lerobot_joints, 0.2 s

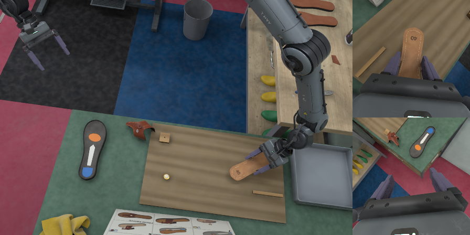R joints 61 37 -83 89 -54 8 -136, 472 -54 256, -7 62 -78, 100 4 -6, 94. L joints -23 70 -77 48 50 30 -86, 96 674 78, 54 -20 -82, -25 -97 7, 55. Torso joints 661. Base. Camera 607 686 1119, -35 -30 -89, -76 64 8
{"right_j1.pos": 61.3, "right_j2.pos": 37.4, "right_j3.pos": -82.6, "right_j4.pos": 89.3, "right_j5.pos": -54.1, "right_j6.pos": 7.8, "right_j7.pos": -135.9, "right_grip.pos": 100, "left_j1.pos": -22.6, "left_j2.pos": 70.4, "left_j3.pos": -77.3, "left_j4.pos": 48.5, "left_j5.pos": 50.0, "left_j6.pos": 29.8, "left_j7.pos": -85.7, "left_grip.pos": 58, "t1.pos": 660.7, "forward.pos": 0.0, "left.pos": 0.0, "turn_left.pos": 0.0}

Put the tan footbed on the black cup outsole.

{"right_j1.pos": 61.3, "right_j2.pos": 37.4, "right_j3.pos": -82.6, "right_j4.pos": 89.3, "right_j5.pos": -54.2, "right_j6.pos": 7.8, "right_j7.pos": -135.9, "right_grip.pos": 100, "left_j1.pos": -21.9, "left_j2.pos": 79.3, "left_j3.pos": -78.9, "left_j4.pos": 66.0, "left_j5.pos": 47.9, "left_j6.pos": 19.5, "left_j7.pos": -87.8, "left_grip.pos": 48, "t1.pos": 660.5, "forward.pos": -0.1, "left.pos": 0.1, "turn_left.pos": 0.0}
